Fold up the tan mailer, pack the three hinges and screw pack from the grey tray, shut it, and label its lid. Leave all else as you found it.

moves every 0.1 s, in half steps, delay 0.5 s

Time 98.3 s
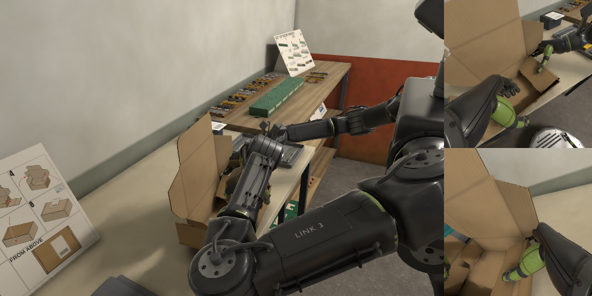C526 R502638472471551419407505536092t517493624i521600625m504600626r488600622l472600605e613606517 L517621430533591524580487441058t515490625i521417625m504417625r488416622l472414609e502588330

Rt487501499 L478504451512534525500
Rt487501499 L480508461511532522500
L481508462510528520500
L485508465508526521500
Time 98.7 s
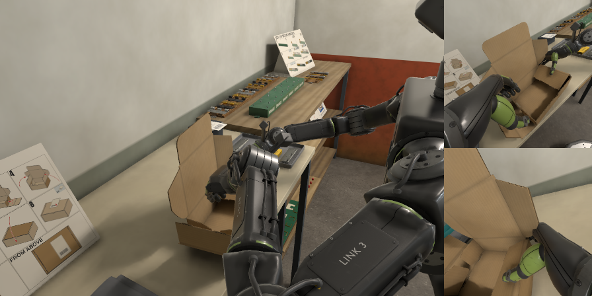C526 R502638472471551419407505537092t516493624i521600625m504600626r488600622l472600605e613606517 L507610413518593532570511430058t515490625i521417625m504417625r488416622l472414609e515578301

Rt487502499 L488508466507526519500
L487510469509526518500
Rt487503499 L486516471511526517500
L485520474512528516500
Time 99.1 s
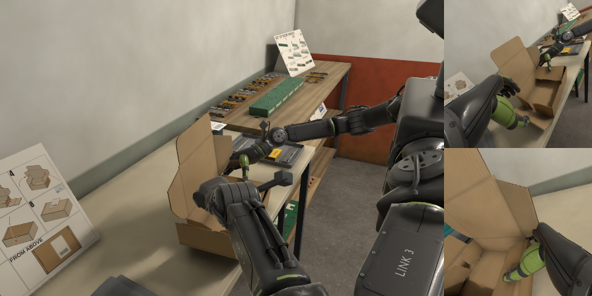C526 R502638472471551419407506536092t515493624i521600625m504600626r488600622l472600605e613606517 L501610400507592539545532417058t515490625i521417625m504417625r488416622l472414609e529570287

L484522477514528515500
L487522487515522513500
Rt487503499 L492524497512516507500
L495524503509512505500
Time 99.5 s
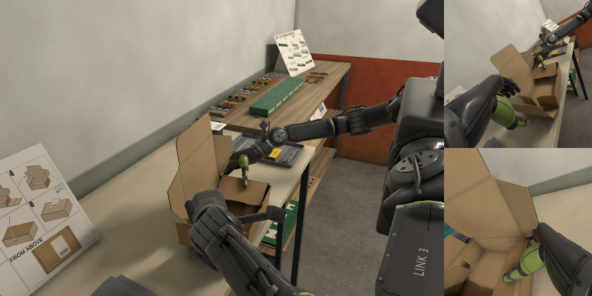C526 R502638472471551419407506537093t515492624i521600625m504600626r488600622l472600605e613606517 L496612391501589545521544413058t515490625i521417625m504417625r488416622l472414609e534567284

L496524504508510503500e490532512
Rt487504499 L495524503510510502500e494542510
L496526502510510502500
L496522504510508502500
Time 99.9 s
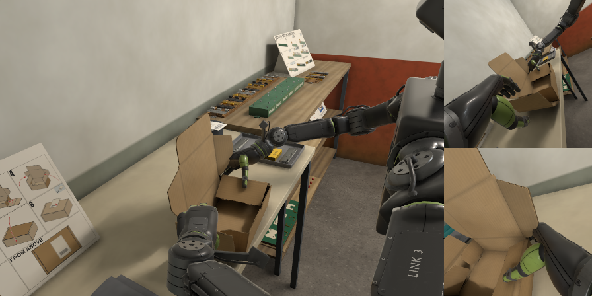C526 R502638472471551419407506537093t515493624i521600625m504600626r488600622l472600605e613606517 L492617387501584554500554416058t515490625i521417625m504417625r488416622l472414609e533569285

L496522504510508502500
L492532506513514503500e489554523
L488546508517518503500e489580537
L492538506513512500500
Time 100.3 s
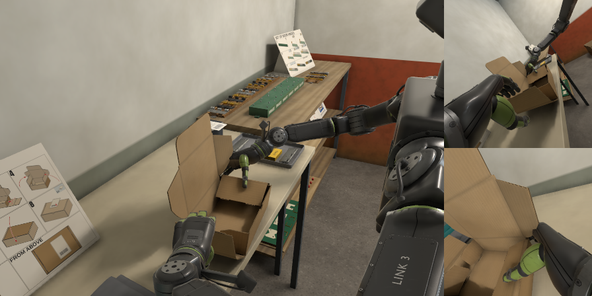C526 R502638472471551419407506537093t515493624i521600625m504600626r488600622l472600605e613606517 L490622387504580560492560420058t515490625i521417625m504417625r488416622l472414609e530576287

L497516504
hold
hold
hold
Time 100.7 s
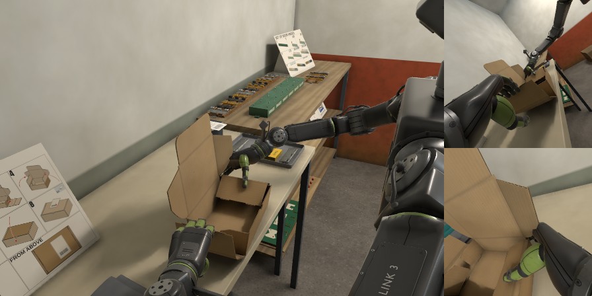C526 R502638472471551419407506537092t515493624i521600625m504600626r488600622l472600605e613606517 L489628388508574566484567427058t515490625i521417625m504417625r488416622l472414609e528585291

L503498501
Rt488504500
L504496503
hold
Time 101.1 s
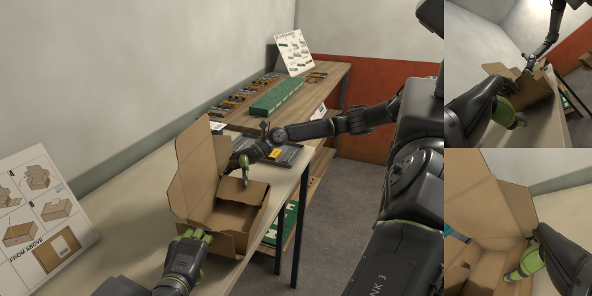C526 R502638472471551419407506537092t515493624i521600625m504600626r488600622l472600605e613606517 L487633389512570570480571432058t515490625i521417625m504417625r488416622l472414609e527593295

Rt488505499 L504498503
L503498501501502502500
Rt488505499
L504498509t500495500i500505500m500505500r500505500l500505500
L517500534498500501500e504520507
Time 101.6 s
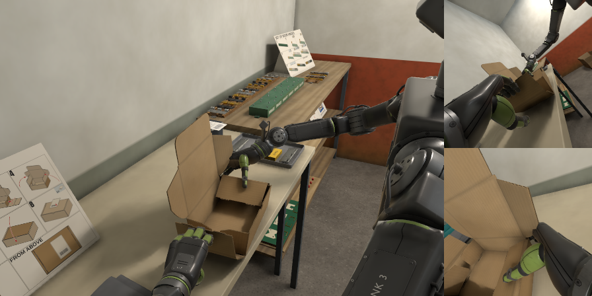C526 R502638472471551419407506537093t515492624i521600625m504600626r488600622l472600605e613606517 L488633390512570570481571432058t515490625i521417625m504417625r488416622l472414609e527593295

L526502556i500505500m500505500r500505500l500504500e508534512
L529502564499498503500t500496500i500505500m500505500r500505500l500504500e507542519
Rt488503499 L529502564497498504500t500496500i500505500m500505500r500505500l500504500e508542521
L529502564497498504500t500496500i500504500m500505500r500505500l500504500e505544524
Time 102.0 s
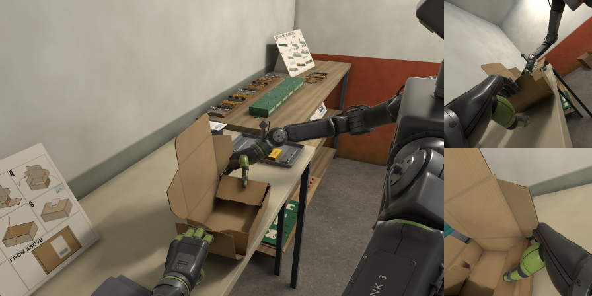C526 R502638472471551419407506537091t515494624i521600625m504600626r488600622l472600605e613606517 L488633390512570570479571433058t515490625i521417625m504417625r488416622l472414609e527593295

L529502564t500496500i500504500m500505500r500505500l500504500
L531502563499498503500t500496500i500504500m500505500r500505500l500504500
L528502560498498505500t500495500i500504500m500505500r500505500l500505500
L520506546492500506500t500495499i500503500m500505500r500505500l500505500
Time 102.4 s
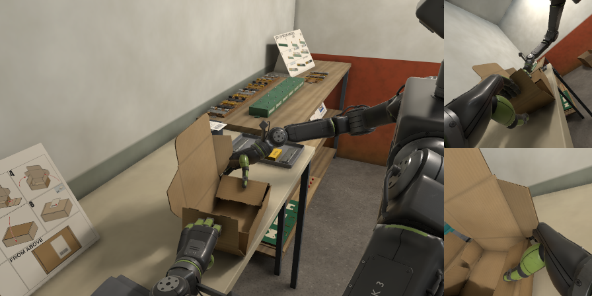C526 R502638472471551419407506537091t515494624i521600625m504600626r488600622l472600605e613606517 L493634401510571569479570432045t515484625i521425625m504424625r488424622l473421609e528599298

L515512530483500506500t500495500i500502501m500505500r500505500l500505500
Rt490501499 L510516515475500508500t500495500i500498500m500499500r500505500l500505500
L504522504469500509500r500505500l500505500
L504528503467500510500t500494498i500504499m500501500r500502500
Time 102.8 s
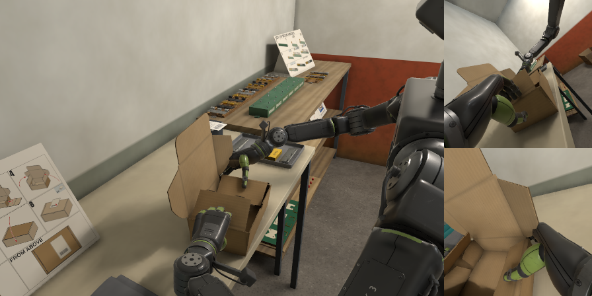C526 R502638472471551419407505537091t514495624i521600625m504601626r488600622l472600605e613606517 L499634414508572569479569431033t515479625i521431625m504430625r488430622l473426609e528607303

Rt491500499 L504530503466500508500
Rt491499499 L503532501466500508500e467466519
L503526501466502508500i500503500r500503499
Rt491499499 L502524499466500508500t501496500r500504499
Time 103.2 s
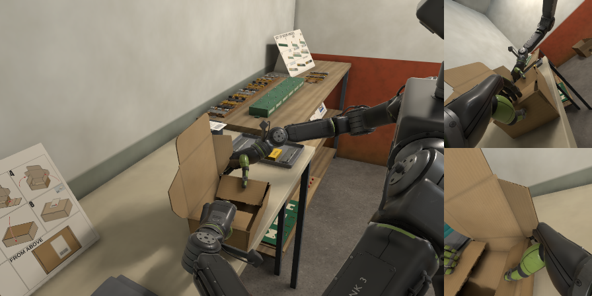C526 R502638472471551419407505537090t513495624i521600625m504601626r488600622l472600605e613606517 L501635420504581559475558423027t515474625i521431625m504432624r488436622l473433609e523605306

Rt491500499 L502522499466500508500t501495500i500503500
Rt491500499 L501518497467500510500t502493499i500503499l500501500
L501514497470498508500t502492498i500505499m500502500l500502500
Rt492501499 L500510496482498504500t501492498i500505499m501504500r501504499
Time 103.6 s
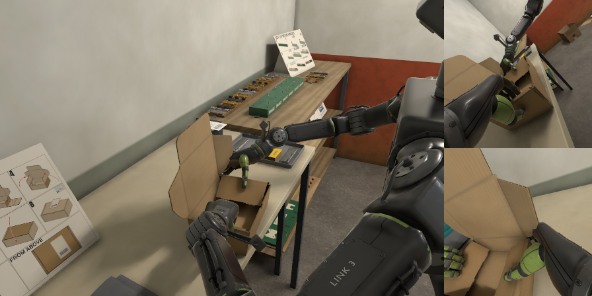C526 R502638472471551419407505537091t514494625i521600625m504601626r488600622l472600605e613606517 L501640420497592540471537412023t515471623i521434625m504433624r487435622l473435609e516597309

R504506498 L500506496496500500500t501492498i500505499
Rt492502499 L501504493509500496500t501491498i500505499m500503500l500501500
L500504491517500494500t501490497i500505499m500503499r500503499l500501500
L500502491521500492500t502488497i499506499m500503499l500502500
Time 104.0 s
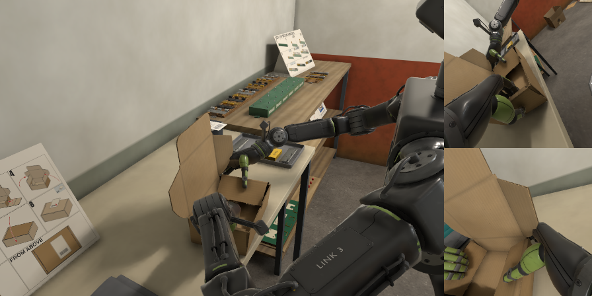C526 R502638472471551419407505537093t514493624i521600625m504601626r488600622l472600605e613606517 L501643420491598520469517406020t515469623i521435625m504434624r487436622l473436609e510594315

L500502491521500492500t502488497i499507499m500504499r500504499
L500500491523498493500t502487496i499508498m500505499
L498500492523498493500t502486495i500509497m500506498r500505498l501503499
L498500492523498493500t503485495r500506498l501504499
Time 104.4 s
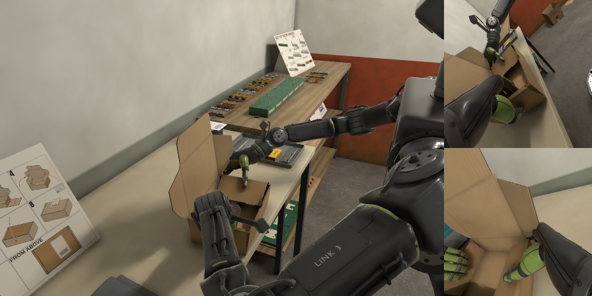C526 R502638472471551419407505537092t514493624i521600625m504601626r488600622l472600605e613606517 L501644419490598516469513406014t515467623i521438624m504437625r488438621l473437609e510593316

L496500493523498493500t503485495
Rt493500499 L497498495523498493500t503484495i500506498m500504499
L497496495520498495500t502484494r501504499
Rt493499499 L497496495513498496500t502482494i500506498
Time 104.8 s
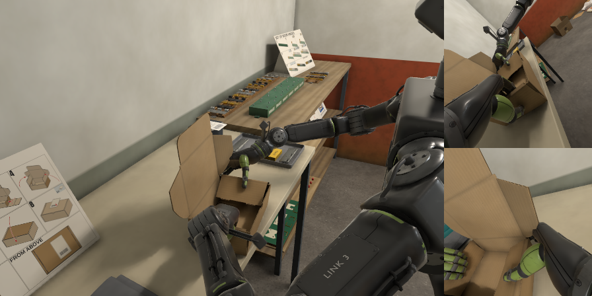C526 R502638472471551419407505537091t514494624i521600625m504601626r488600622l472600605e613606517 L501644419496594534471531410011t515465623i520440625m504438625r487437622l472436610e514595311

L496496497t503481493m500504498r501505498
Li499507498l499508498
Lt503480492i499508497
Rt492499499 L497496499504494500500t503479492m501505498
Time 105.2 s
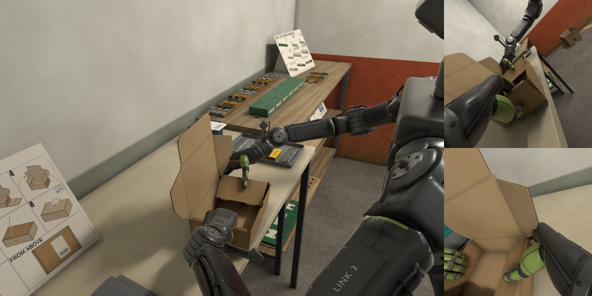C526 R502638472471551419407505536091t515494624i521600625m504601626r488600622l472600605e613606517 L501644418501589546472545415006t515464622i521443624m504441624r487439621l473433610e519600308

Lt503478491i499509497l499507499
Lt503477490i499509496r500506498
Rt492498499 L495496498t503476490m500505497
L491496500504500500500t504475489i500510496m500506497
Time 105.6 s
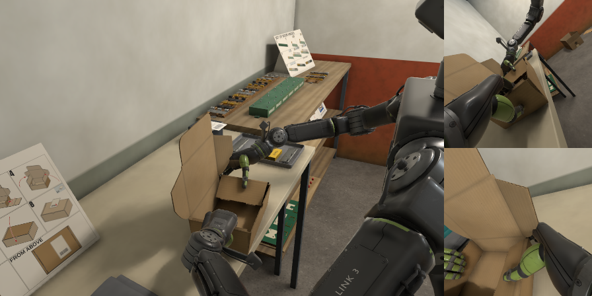C526 R502638472471551419407505536091t515494624i521600625m504601626r488600622l472600605e613606517 L501644418503587550472548417006t516463622i521443624m504441624r488439621l473433609e520601308

L484496504506502499500i500511496r501507498
L478496504505504497500t504475489
L477496507504508498500
L477498507504508500500
L479498508506506499500
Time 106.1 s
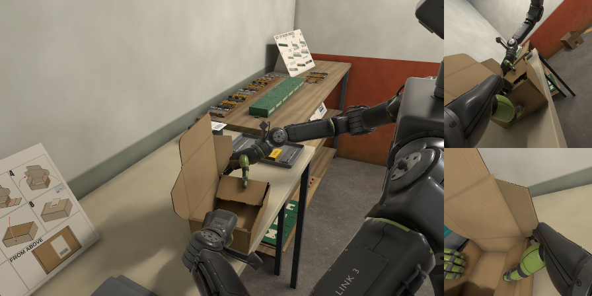C526 R502638472471551419407505536092t515494624i521600625m504601626r488600622l472600605e613606517 L501644418503587549472548417006t515463622i520443624m505442624r487439622l473432609e520601307

Rt490496498i501498501 L483496506505504497500
L487496506500502500500
L492498506491500504500e485486510
Rt489495497i501495501 L496500506484498508500e481476507
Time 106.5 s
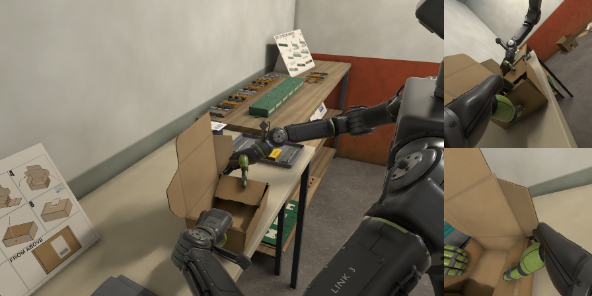C526 R502638472471551419407505537091t516495625i520601625m504601626r488600622l472600605e613606517 L498644419506587549466548419006t516463622i521443624m504442624r488440622l473433609e518603311

Ri502494501 L499502507480496510500t502475489r500506497l499506499
Rt488495497 L499502507478496511500m500506496
Ri502495501 L500504509477498512500
L500506509476498510500m500506497r501505498
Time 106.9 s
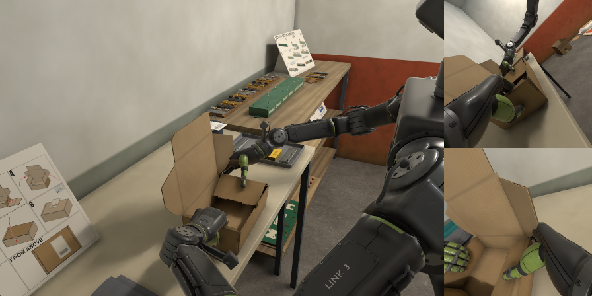C526 R502638473470551419408505538092t517495625i520604625m504601626r488600622l472600605e614606517 L495644420508587548461547421006t516463622i521443624m504442624r488441622l473434609e516604315

Rt489496498 L501508506476498510500l500503500
L501508506475498512500r501504499
Ri500499502 L502510508475498512500t501475489r500503499
L501512506478498509500r500503499
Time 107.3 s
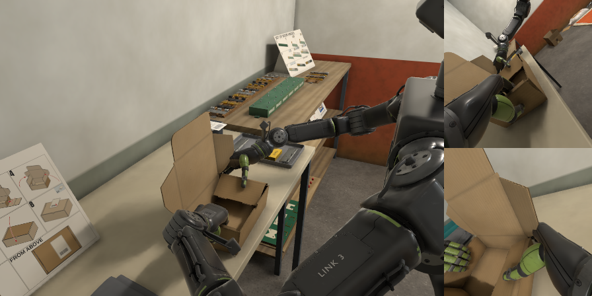C526 R502638473469550419408505538091t516495625i521601625m504601626r488600622l472600605e614606517 L495644420501594535458532415005t517463622i521443624m504443623r487442621l473438609e512598317

Rt490499498 L500510504487498504500
Rt490500499i499497501
hold
Rt491500499
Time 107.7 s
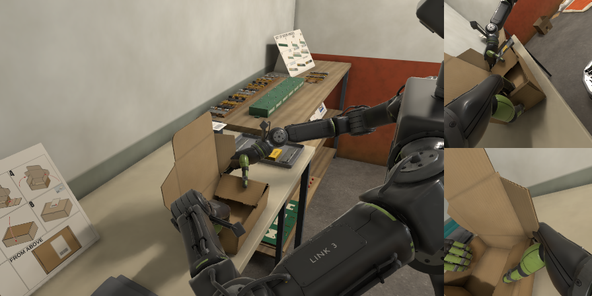C526 R502638472470551419407505537094t515491624i522599625m504601626r488600622l472600605e613606517 L495644421493598518456513411004t517463622i521444624m504443622r488443620l473441609e508594321

Rt491501499i500498500
Lt500487495i500505498m500502499r500501500
Rt491501499i500500499 Lt500499500i500500501m500501500r500500501
Rt492501499i500502498 Lt500502500i500498500m500498500r500498500l500498500
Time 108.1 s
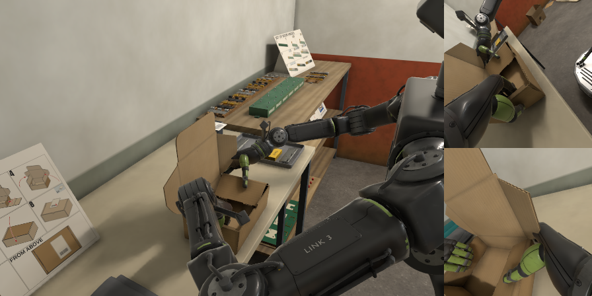C526 R502638472470551419407505537094t514491624i522601626m504601626r488600622l472600605e613606517 L495644421488599508456502410004t517463623i521444624m504444622r488443620l473441609e505592325

Rt492502499i501503497 Lt500503500i500496500m500496500r500496500l500496500
Ri501504497 Ll500496500
Li500498500m500499500
Rt492502500i500501500 L504498498
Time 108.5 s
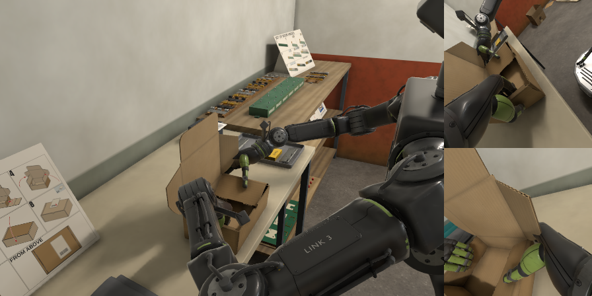C526 R502638472470551419407505537093t514492624i521599626m504601626r488600622l472600605e613606517 L495644421488599508456502410004t517463623i521444623m504444622r488443620l473441609e505592325

hold
L502494499
hold
hold
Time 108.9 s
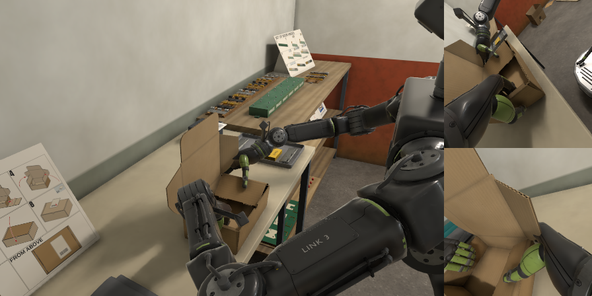C526 R502638472471551419407505537092t514492624i521600625m504601626r488600622l472600605e613606517 L494646422489599508457502410011t517467623i521441624m504440622r488440620l473438609e505593325

hold
R502498499500500500500t493501500
Lt499503501i500498501m500497502r500497500l500496500
Li500496501m500496502r500496501
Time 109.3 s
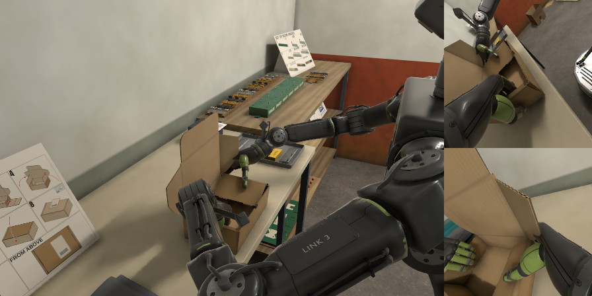C526 R502638472471551419407505536092t514493624i521601625m504601626r488600622l472600605e613606517 L495646421489599508457502410012t517467623i521440624m504441622r488439621l473437609e505593325

Lt498503501i500496501m500496502r500496501
Rt495501500 Lt499502501i500497501m500497502l500498501
L500482500m500498501
Rt496501499 L494434501500504496500
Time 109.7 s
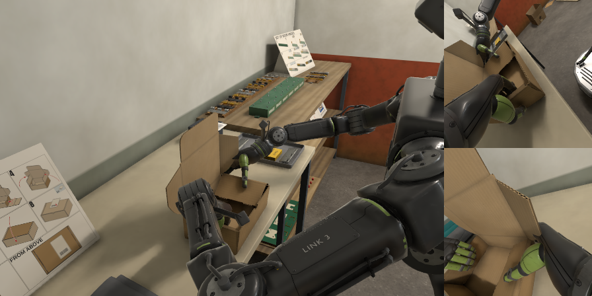C526 R502638472472551419407506536092t513493624i521601625m504601626r488600622l472600605e613605517 L494645421489599507457502410012t517467623i521440624m504441622r488439620l473437609e505593325

Rt497501499 L488402499500508491500t500501500m500499500r500499500
Rt497501499 L481422489500506487500
L479462484501502484500
L484496486501500488500
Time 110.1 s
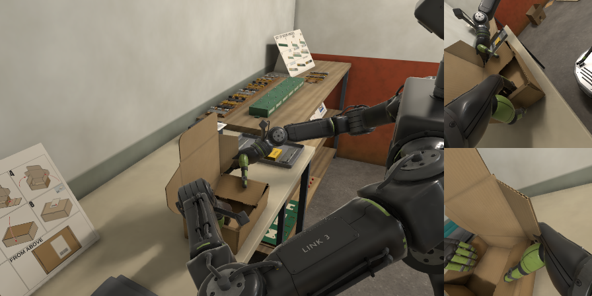C526 R502638472472550418407506536092t513493624i521601625m504601626r488600622l472600605e613605517 L494645421489599507457502410019t515471624i521436625m504436625r488435621l473433609e505593325

Rt496500500 L495516494
L501520497
L502518499
Rt497501500 L501520497i500499500
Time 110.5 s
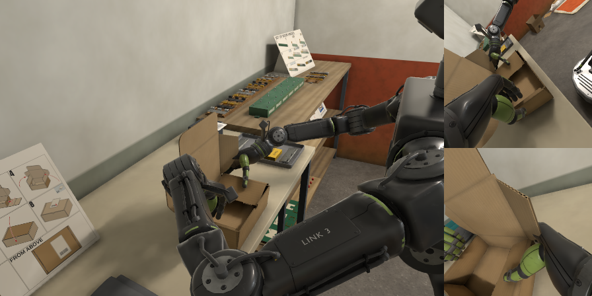C526 R502638472472551419407506536092t514494624i521601625m504601626r488600622l472600605e613605517 L492630421495600508453504412022t515472624i521435626m504435625r488434621l473432610e503587326

L501524497497500499500
L500524496m500498502
Li500497501m499497503
Rt496499500 Lm499496504
